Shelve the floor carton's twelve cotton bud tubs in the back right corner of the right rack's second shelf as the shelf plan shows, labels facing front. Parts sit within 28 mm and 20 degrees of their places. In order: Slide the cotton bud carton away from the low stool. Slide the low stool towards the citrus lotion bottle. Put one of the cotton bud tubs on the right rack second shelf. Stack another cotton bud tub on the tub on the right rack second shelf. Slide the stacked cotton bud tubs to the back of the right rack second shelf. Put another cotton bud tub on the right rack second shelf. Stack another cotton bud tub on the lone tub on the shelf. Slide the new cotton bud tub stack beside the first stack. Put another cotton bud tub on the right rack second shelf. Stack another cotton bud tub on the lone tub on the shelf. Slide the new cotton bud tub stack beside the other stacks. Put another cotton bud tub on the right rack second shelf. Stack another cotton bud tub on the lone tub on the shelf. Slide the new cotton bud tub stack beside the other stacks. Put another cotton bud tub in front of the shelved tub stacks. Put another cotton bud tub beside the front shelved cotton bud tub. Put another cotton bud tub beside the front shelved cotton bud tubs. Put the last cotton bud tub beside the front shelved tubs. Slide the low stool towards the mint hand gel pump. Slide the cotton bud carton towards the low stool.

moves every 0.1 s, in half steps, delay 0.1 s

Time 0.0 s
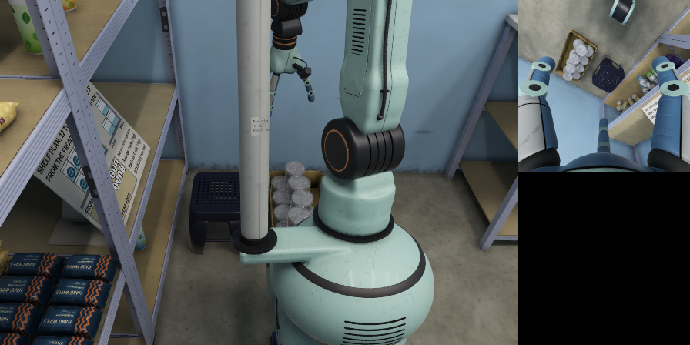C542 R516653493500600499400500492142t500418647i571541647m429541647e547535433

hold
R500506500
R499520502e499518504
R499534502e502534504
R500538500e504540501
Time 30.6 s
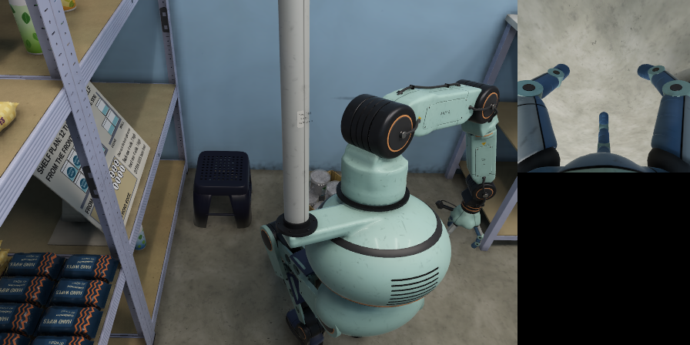C542 R676792496500600500587500549108t500438647i554531647m446531647e641650490

B500500577
B500500579
B500500578
B500500576
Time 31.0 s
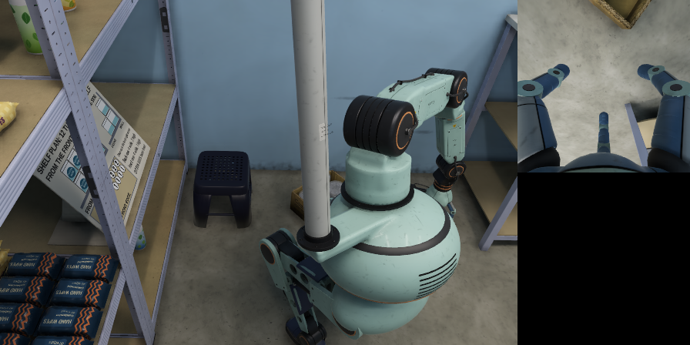C542 R660792521500600500573500568108t500438647i554531647m446531647e628650506

B500500574
B500500570
B500500565
B500500558
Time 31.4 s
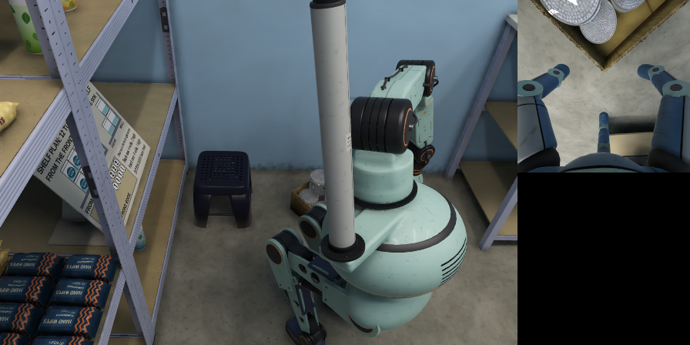C542 R640792540501600500556500583108t500438647i554531647m446531647e611650519

B500500550
B500500540
B500500530
B500500521
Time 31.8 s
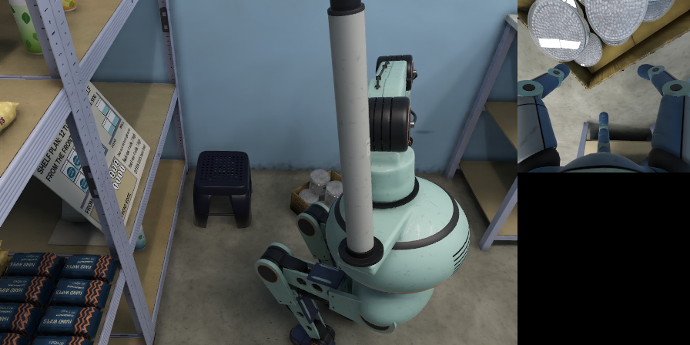C542 R625792550501600500544500590108t500438647i554531647m446531647e599650526

B500500511
B503500503
B512500499
B525501499
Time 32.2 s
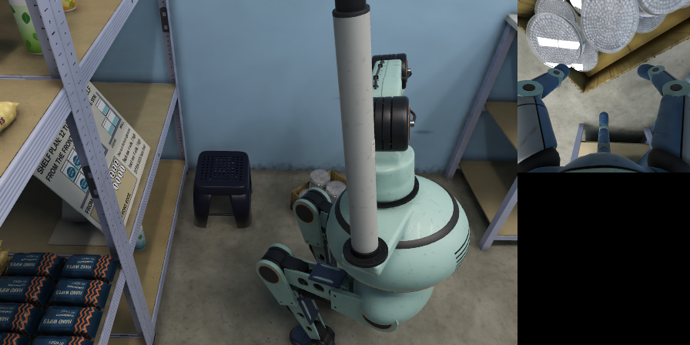C542 R621792552500600500541500591108t500438647i554531647m446531647e595650527

B538501500
R498500499500500500500 B548501500
B555501499
B560501499
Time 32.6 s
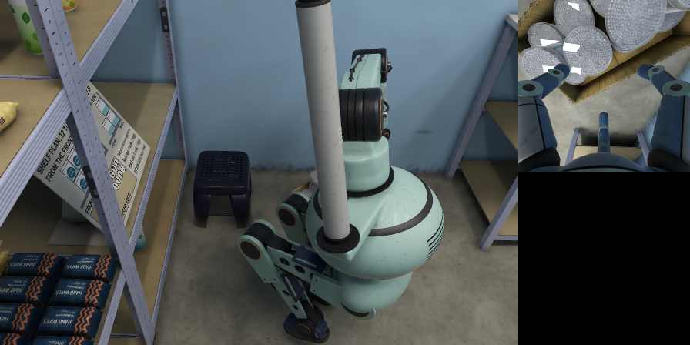C542 R606792561500600500541500591108t500438647i554531647m446531647e582650535

B563501499
B562501500
B558501500
B552500499
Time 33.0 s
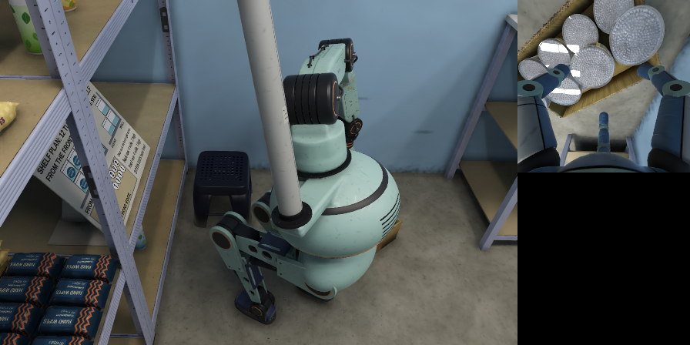C542 R584792577500600500542500591108t500438647i554531647m446531647e560650551

B544500499
B534501500
R502500501 B522501500
B510500500
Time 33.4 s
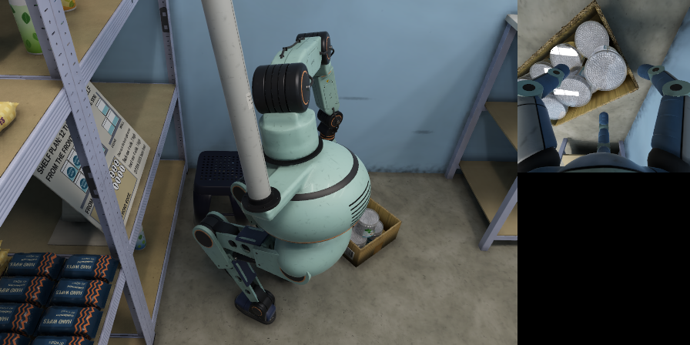C542 R569792587500600500542500591108t500438647i554531647m446531647e543650562

hold
hold
hold
hold
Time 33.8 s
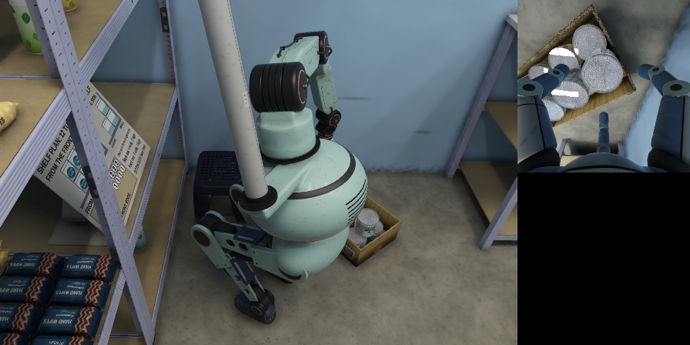C542 R568792587500600500542500591108t500438647i554531647m446531647e542650563

hold
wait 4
R502516497
R507534493
R508548491500502500500
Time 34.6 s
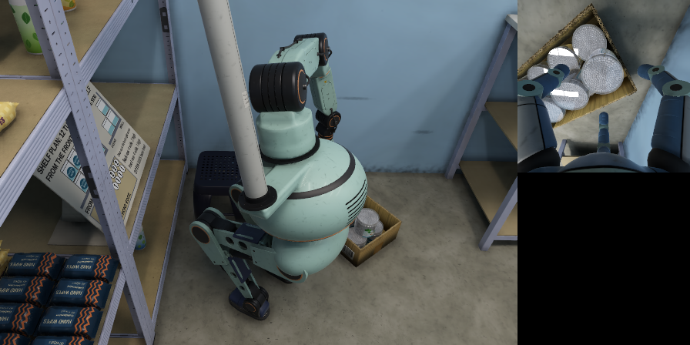C542 R569795587500600500542500591108t500438647i554531647m446531647e542652563

R506554495
R502550497
R501544498
R500540500
